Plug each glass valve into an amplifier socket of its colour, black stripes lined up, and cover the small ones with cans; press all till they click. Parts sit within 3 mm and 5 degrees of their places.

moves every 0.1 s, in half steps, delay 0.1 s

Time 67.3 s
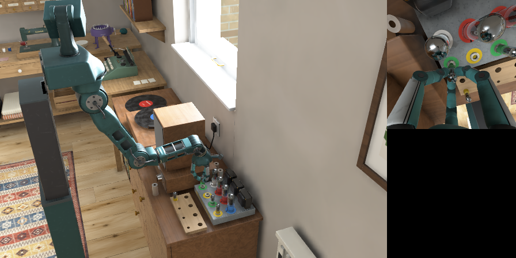C531 R502803630500600496450496413013t500486652i514508652m487507652e429741590

hold
R498500498
R498500498500500498500
R498504498
R498508498502500498500
R498512498
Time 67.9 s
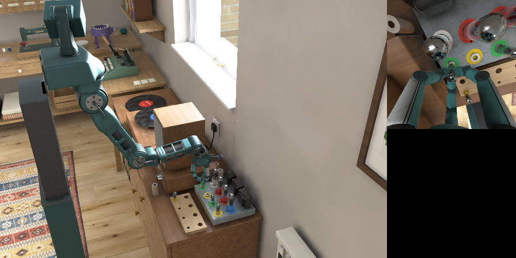C531 R502804629501600496450497413013t500486652i514508652m487507652e429741589

R496518499
R498520498
R498522498
R498528498
R495538497
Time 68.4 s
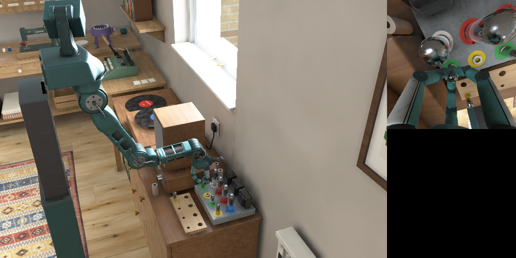C531 R502807630502600497450498413013t500486652i514508652m487507652e429741589

R495538497
hold
hold
R496518499
R496502499
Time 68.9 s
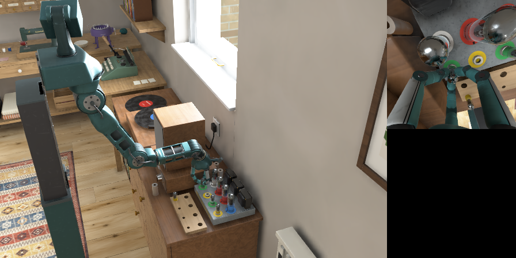C531 R502808630503600497450499414013t500487651i514508651m487507651e430741590

R498496498
R498494498
hold
hold
R498498498t500521488i473484481m527485481
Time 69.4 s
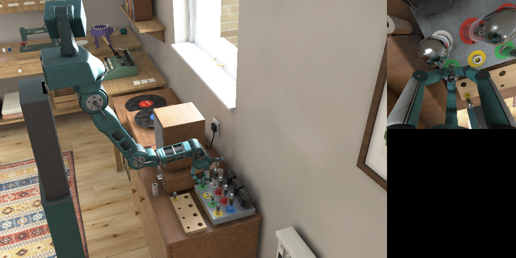C531 R502807629502600496450498413013t500486651i514508652m487507651e429741589

R498500498t500507496i490494495m510494495
Rt500499500i501500500m499500500
R498498498t500499500
R498488498t500499500i501501500m499501500
R496476499t500498499i501501499m499501499
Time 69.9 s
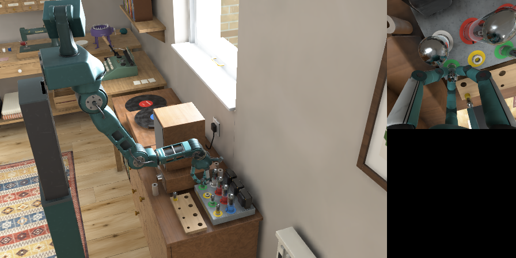C531 R502807629502600496450498413018t500484652i516509653m485509652e429741589

R494460499t500494499i504502499m496502499
R487452497502498500500t500493501i505503500m494503500
R465454492502496502500t500495501i503502501m495503501
R442466480504494501500
R418488465504492501500t500499500
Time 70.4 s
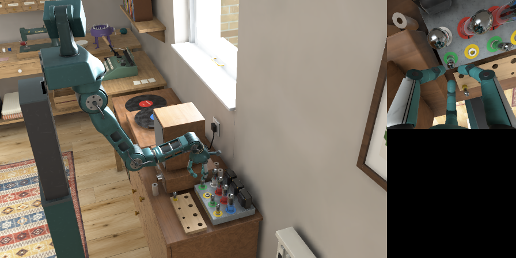C531 R498797629502600498452499412031t500477652i521512653m479512652e426743588

R401510453502492502500
R396524448501494504500
R402530449501494504500
R420532457
R439532469500496502500
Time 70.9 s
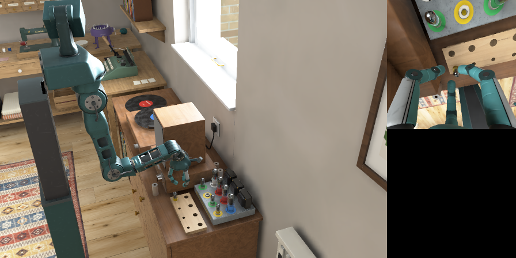C531 R475800617501600500457501410032t500476652i521512653m479512652e405749578

R465530481
R484526491
R493518497
hold
R498502498
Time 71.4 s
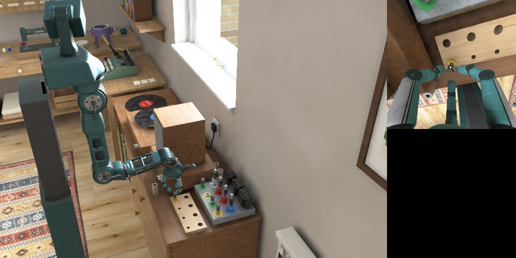C531 R468806614500600500458500409032t500476652i521512653m479512652e396749575

hold
R498502498
R498512498
R498524498
R498536500
R498540500t500502500i497498499m502499500
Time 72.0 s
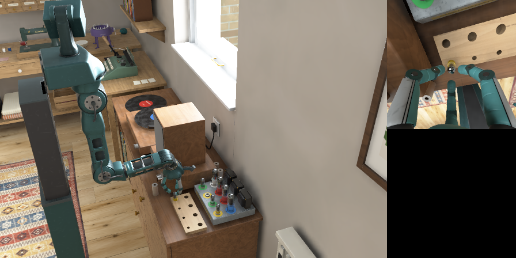C531 R468809614500600500458500409032t500476652i521512653m479512652e396749575

R498534500t500504500i495497499m504498500
R498524498t500504500i495497500
R498512498t500504500i496498500m504498500
Rt500504500i496498500m504498500
R498502498t500504500i496497500m504498500
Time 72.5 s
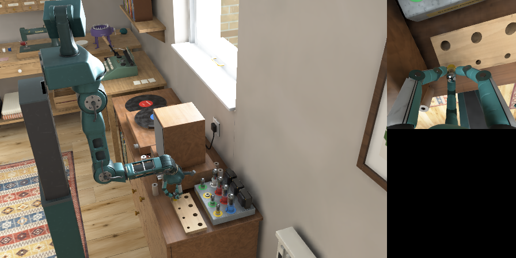C531 R468815614500600500458500409021t500481652i515509652m483510652e396749575

Rt500504500i496497500m504498500
Rt500505498i493496497m507496497
R498500498t500515491i480488486m520488487
R498494498t500525484i469482474m531482475
R498484498t500527482i467481471m533481472
R498476498t500526483i468481472
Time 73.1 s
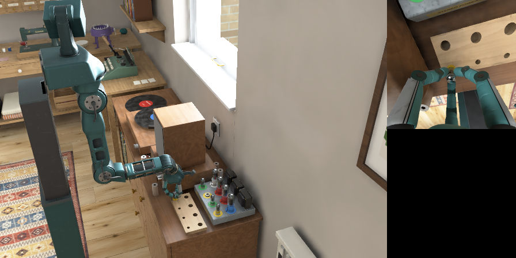C531 R468814614500600500458500409014t500485651i512507652m486508652e396749575

R498472500t500526484i468481473m532481474
R498480500
hold
hold
hold
R510494498500498500500
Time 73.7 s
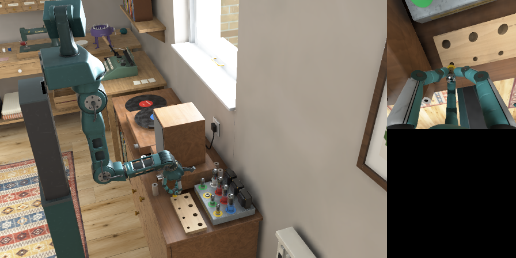C531 R468809614500600500458500409014t500485651i512507652m486508651e396749575

R524486499
R545478500500494500500
R562474500500492502500
R586468499500490502500
R602468497502488502500
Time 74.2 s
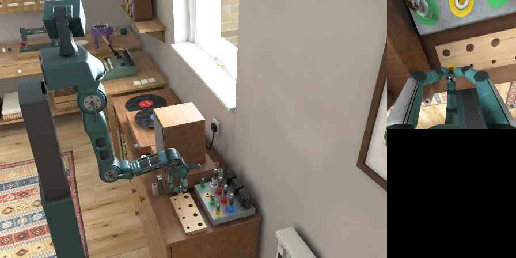C531 R477805614500600500462500408014t500485651i512507652m486508651e404749578

R608470496502486500500
R606476496502486500500
R587492496500488500500
R565508497500490500500
R532520497
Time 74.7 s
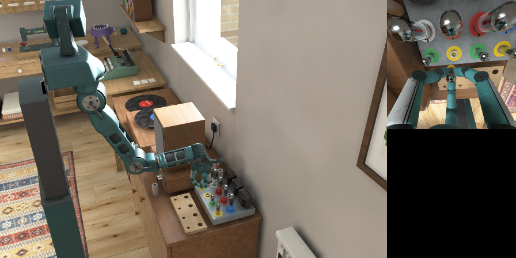C531 R503799613498600501472501404014t500485651i512507652m486508651e432741582

R512522497
R498516498
R496506499
hold
hold
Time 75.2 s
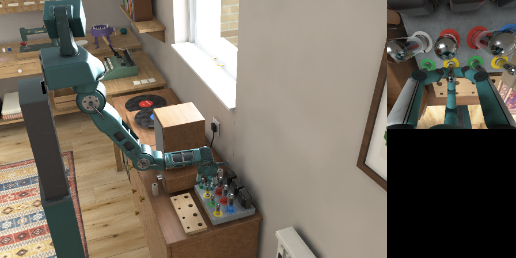C531 R508803613498600501474501403014t500485651i512507652m486508651e437738583

R496504499
R496508501502500498500
R496514501
R496518499
R496520499
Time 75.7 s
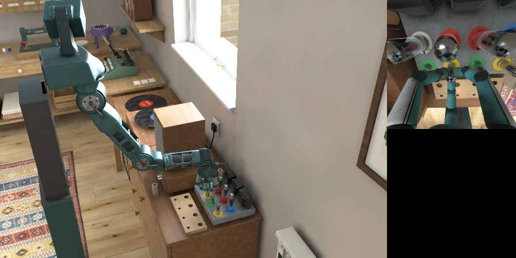C531 R508806613499600502474502403014t500485651i512507652m486508651e437739582

R496520499
R496526499
R496536499
R493538497
hold
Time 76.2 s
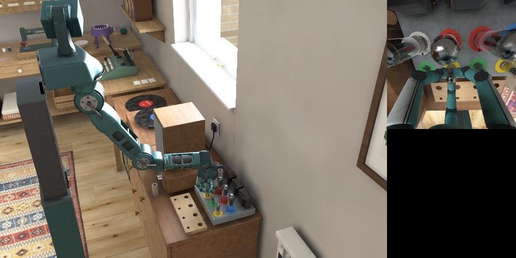C531 R508808613500600503474503403013t500485651i512507651m486508651e438738583

R496534499
hold
R496532499
R496516499
R496502499
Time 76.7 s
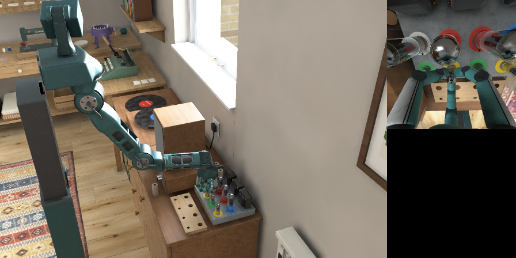C531 R508808613500600503474503403013t500485651i512507651m486508651e438738583

R496498499
R498494498
hold
hold
R498498498t500520489i475485482m526485482
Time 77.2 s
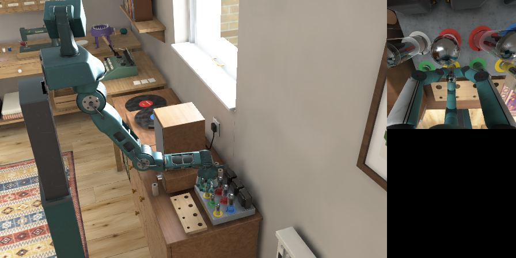C531 R508807613499600502474502403014t500485651i512507651m486508651e437739583

R498500498t500507497i490495495m510494495
Rt500499500i501500500m499500500
R498498498t500499500
R498490498t500499499i501501499m499501499
R496476499t500498499i501501499m499501499
R494464499500498500500t500495500i505503500m497502500
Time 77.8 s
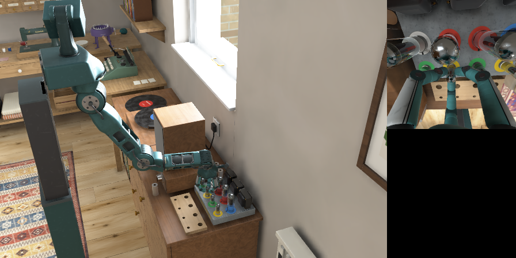C531 R508807613499600502474502403019t500482651i514508652m483510652e437738582

R489460498500494498500t500496501
R479466499496482493500t500491501i509505501m493504501
R465474498495468489500t500492501i508505501m493504501
R444478498496450482500
R430480500495436477500
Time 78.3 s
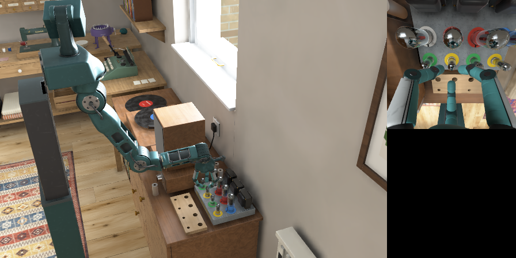C531 R505798613504600500487501401037t500473652i523513652m477513652e432741582

R414484501494426473500t500499500
R404488504491420471500
R399494507491418471500
R400498511491416471500
R401500517491416471500
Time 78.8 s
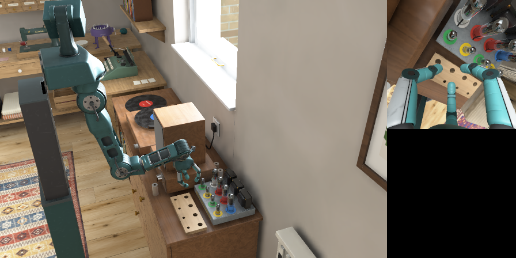C531 R484793614527596505548490413043t500470652i526515652m474515653e411748579

R403500522491416471500
R404502530490416474500
R409506539490416474500
R416508552488416474500
R422510561486416475500
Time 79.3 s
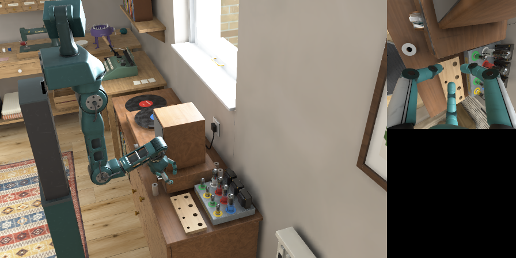C531 R461793621541588523589467469043t500470652i526515652m474515653e392749573

R428510572486416475500
R432514579486414476500
R436516589486416476500
R438516594484416475500
R440518598484416473500
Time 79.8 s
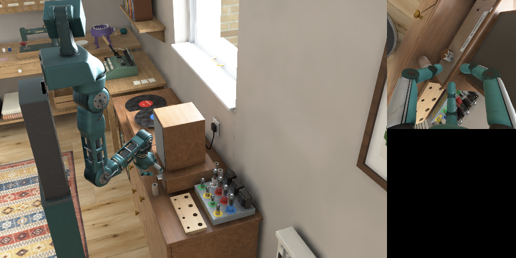C531 R443796640535583542575448540043t500470652i526515652m474515653e392749570

R443518599482416473500
R446518603480418476500
R452516603476418477500
R458514602470420478500
R463512599466422479500
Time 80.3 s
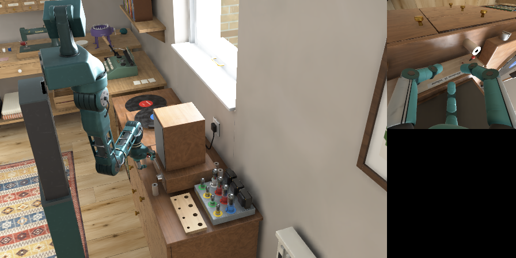C531 R429800666520585549514448584043t500470652i526515652m474515653e400748588

R469508589463430482500
R477506577463438484500
R484506557469452489500
R490508537477466491500
R496512517487482495500
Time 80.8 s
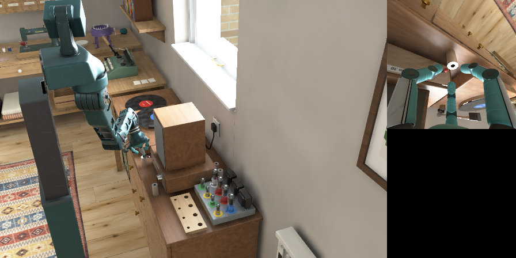C531 R422803687510595530456478587043t500470652i526515652m474515653e400737619

R497516505493492497500
hold
R497506497
hold
hold
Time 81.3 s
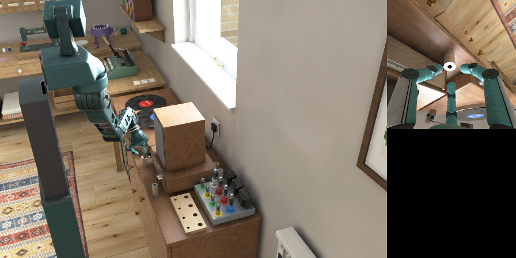C531 R421805690510597524448485584043t500470652i526515652m474515653e399733625

R498512498
R498524498
R497534497
R499538496
R499532496
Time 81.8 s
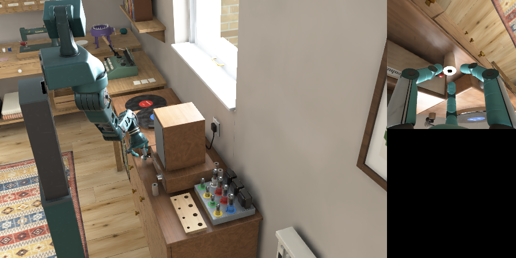C531 R421810690510597524448485584043t500470652i526515652m474515653e400732627

R497520497
R497510497
hold
hold
hold
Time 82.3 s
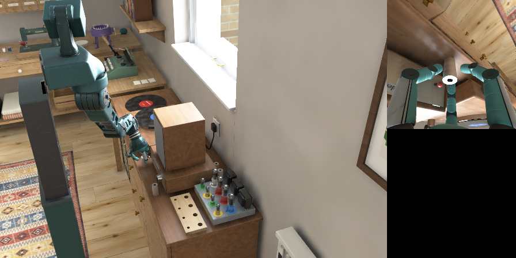C531 R421815690510597524448484584043t500470652i526515652m474515653e400730629

hold
Rt500502500i498499500m503499500
Rt500505500i496498500m504497500
hold
Rt500505500i496498500m505497500
Rt500505500i496498500m505497500
Rt500505500i496498500m505497500
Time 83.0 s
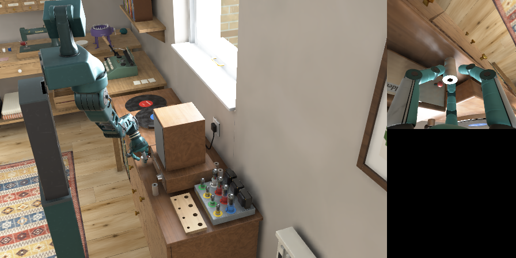C531 R421815690510597524448484584032t500476652i521512652m479512653e400730629

Rt500499500i496498500m500500499
Ri496498500m500500499
Ri496498500
Ri496497500
Rt500508497i491495496m510494496
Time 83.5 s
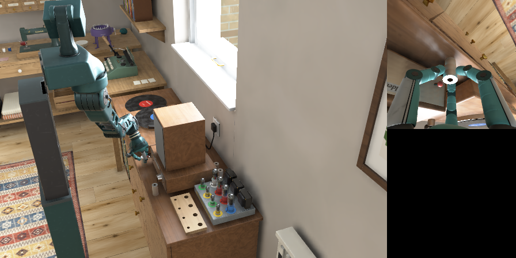C531 R421815690510597524448485584028t500475653i516509653m480512653e400730629

Rt500521490i477487484m525486485
Rt500530483i467481472m535480474
Ri468482474m533481475
Ri470482475
Ri470482476
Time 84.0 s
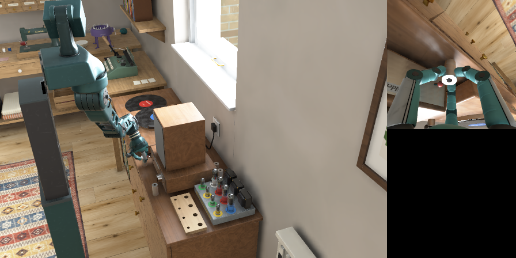C531 R421815690510597524448485584022t500478651i513508651m482510651e400730629

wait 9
R493494495
R487486497
R487474497
R491470498
R497478497
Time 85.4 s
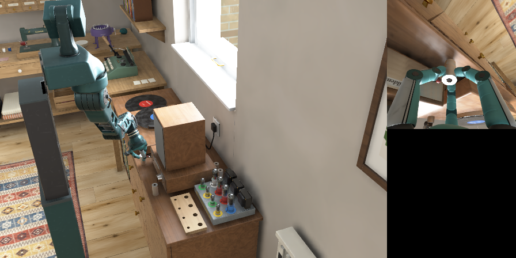C531 R420811690510597524448484584022t500478651i513508651m482510651e399731628

hold
hold
hold
R498488500503496497500
R497472505505492495500
R498452509508488490500
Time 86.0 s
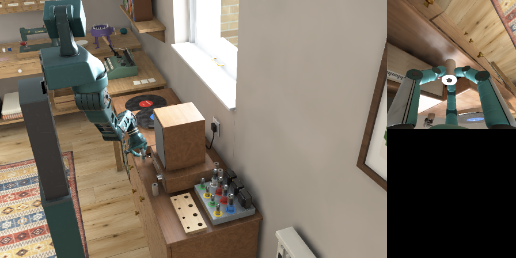C531 R420808690510596525447484584022t500478651i513508651m482510651e399733626

R501432512511484485500
R501410512514480480500
R501394512517476478500t500532480i467480471m536478471
R503384512519474475500t500535477i463478466m539477466
R504380509518474473500t500538474i461477461m542475460
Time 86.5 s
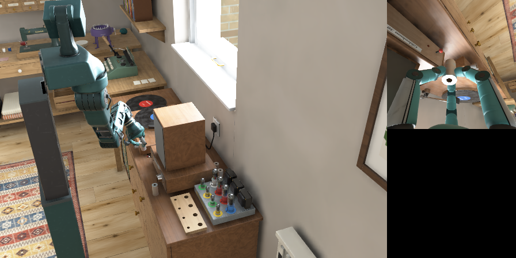C531 R420789694518591537433484573022t500478651i513508651m482510651e396738618

R506378507517476474500i461477461m542475460
R507376503517476476500i461477461
R510378498515478476500i461477461
R512378491513482476500
R517378484511486477500
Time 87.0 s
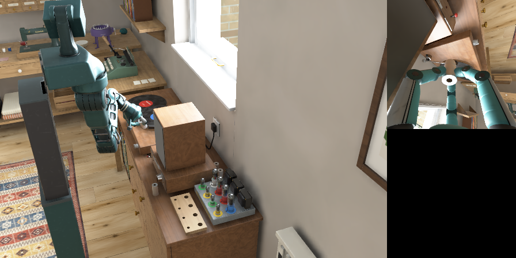C531 R423757695526579555417490554021t500479651i513507651m482510651e394740614

R521382477507488478500
R533390466503492479500
R543402455501496479500
R556418442498500482500
R568434429493504485500
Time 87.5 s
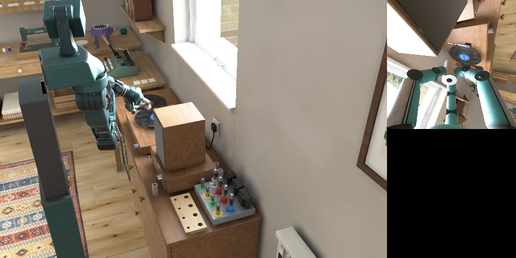C531 R431728689535571562411503546021t500479651i513507651m482510651e394738617

R576454421489508488500
R579470416485510489500
R582484411484512491500
R582494409483514496500t500535477i464478467m539477466
R582506411481516498500t500538474i461477462m542475461
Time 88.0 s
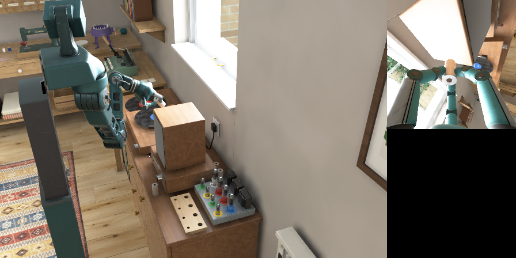C531 R451716669545572552415517550021t500479651i513507651m482510651e403737618

R580516412482516500500i461477462
R581530414481516504500i461477462
R578544419482514510500t500535477i464478467m539476466
R573562426481512515500t500538474i461477462m542475461
R567576435483512516500i461477462
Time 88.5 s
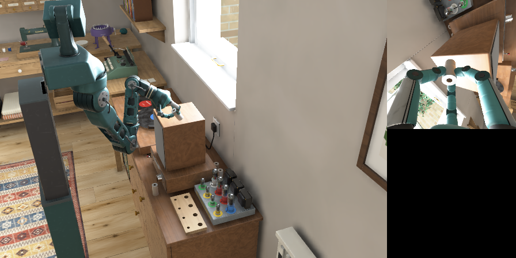C531 R473722646548581534421523557021t500478651i513507651m482510651e415739611

R562592449484510520500i461477462
R557600460487508524500i461477462
R551608470489506525500
R546612475491506525500
R541616480494506526500
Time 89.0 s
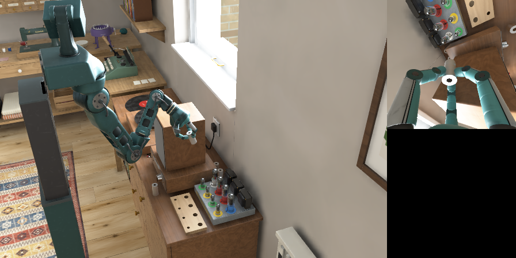C531 R489746633533593519422515561021t500479651i513507651m482510651e420742599

R538616485496504526500
R535616490497502523500
R531612493499502523500
R525598494498502519500
R518580496499502515500
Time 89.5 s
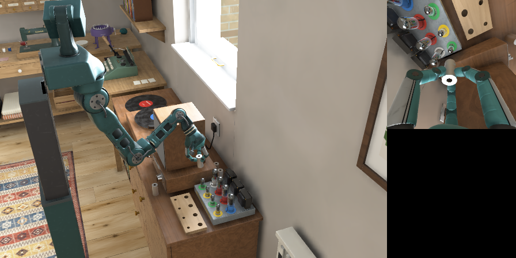C531 R498776629511598514422500563021t500479651i513507651m482510651e425742595

R510556498
R502538498500500502500
R498520498t500536476i463478466m540476464
Rt500531481i468481474m535478472
Rt500528483i472482478m532480476
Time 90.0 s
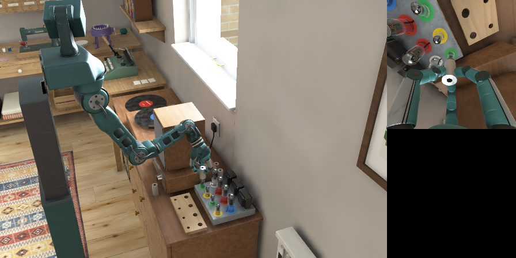C531 R501790629504599514423494563021t500479651i513507651m482510651e428741595

Ri472482478m532480476
R496500501i472482478m532480476
R496502501i472482478m532480476
R496508501498500500500i472482478m532480476
R498522498i472482478m532480476
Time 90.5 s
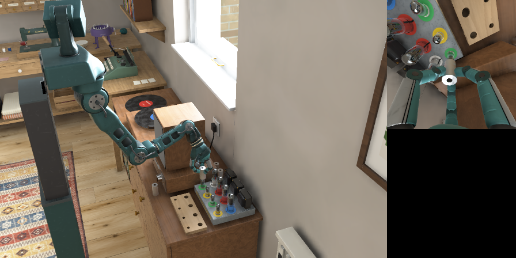C531 R501790629504599514423494563022t500478651i513508651m482510651e428741595

R498534498i472482478m532480476
R498544498i472482478m532480476
R498546498i472482478m532480476
R498542498i472482478m532480476
R496536499i472482479m532480476
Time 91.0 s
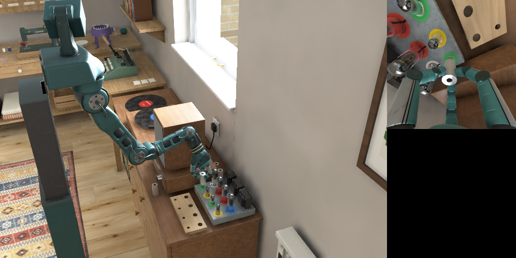C531 R501800629503599513423494563022t500478651i513508651m482510651e428741596

R496532499i472482479m532480476
R496532499i472482478m532480476
R498532498i471482478m532480476
R496540499t500532481i468480473m536478471
R496540501t500534479i463478465m540477465
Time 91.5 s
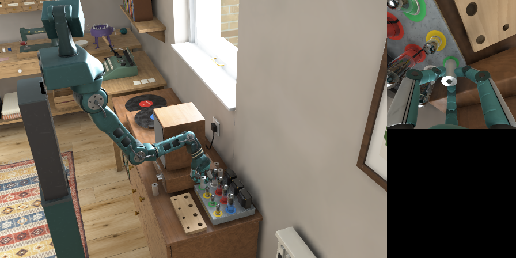C531 R501805629505599513423495563021t500479650i513508650m482510651e428740596

Rt500536476i460477460m543475460
hold
hold
R498514500
R498500500
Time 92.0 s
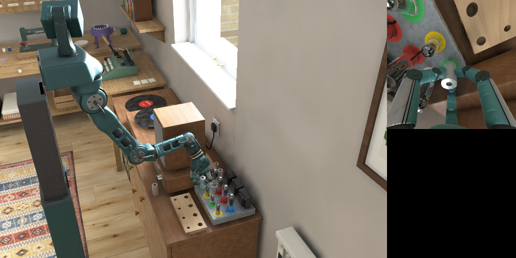C531 R501807629505599513423495563021t500479650i512507649m482510651e428740596

R498498500
R498496500
hold
R498496500
hold
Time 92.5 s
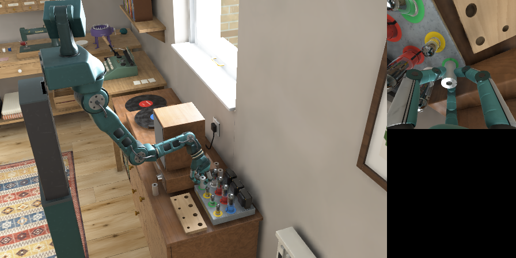C531 R501806628504599513423495563021t500479650i512507650m482510651e428741596

hold
R498498500t500520490i477487484m526485484
Rt500499500i499500500m501500500
R498500500i501500500m499500500
R498498500t500499500
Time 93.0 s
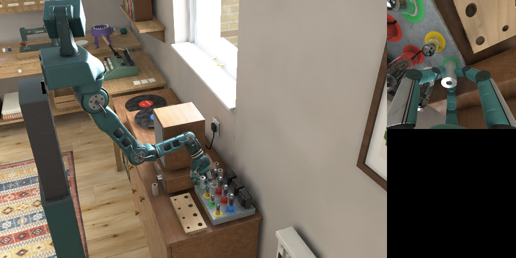C531 R501806629504599513423495563024t500477651i514508651m481511652e428741596

R498488500t500499499i500500499m499501499
R498474498t500498499i501500499m498501499
R495462497t500494500i508505500m495503500
R488458494t500493502i511506501m495503501
R470460486502496498500t500496502i509505502
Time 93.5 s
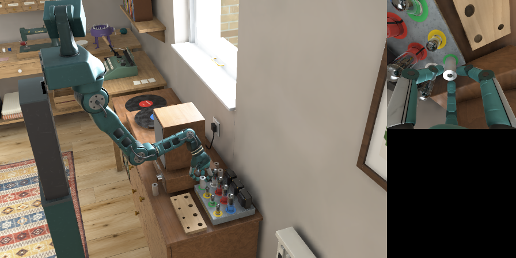C531 R501800629504599513423495563035t500472651i520511651m477513652e427741595

R450466479501492496500t500500501i504502501
R421474471501490494500
R401482469500488492500
R380492470498486490500
R372500478494484491500
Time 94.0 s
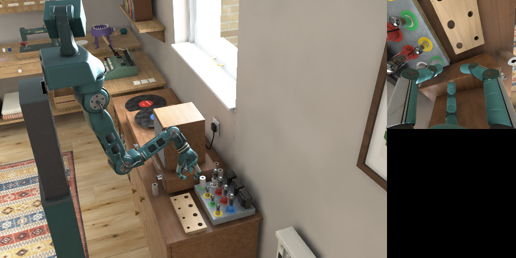C531 R484793623508599514418499557042t500470652i526515652m475515652e413747587

R368506489491484490500
R369512501489482488500
R375522518487482487500
R389530534487480487500
R413542542489482488500
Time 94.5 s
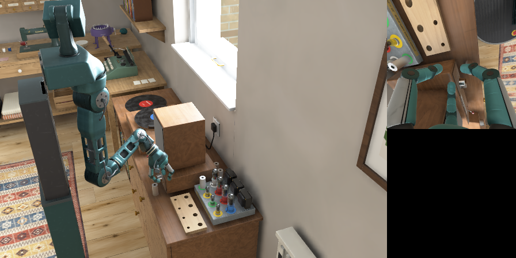C531 R453795623518598507411513544042t500470652i526515652m475515652e392749569

R440550541494486491500
R468546530497490495500
R485536516
R495520505500498500500
R496510499
